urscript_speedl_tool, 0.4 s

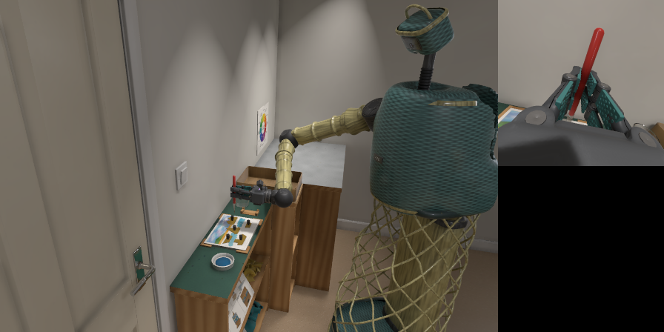R -59 745 1479, -96 0 28, 28 0 96, 12. Camera 944, 0 38 92, 100 -1 0

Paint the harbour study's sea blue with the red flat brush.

speedl(in_tool([-0.027, -0.229, -0.037, 0.00, 0.00, 0.00]), a=5)
rq_move(255)
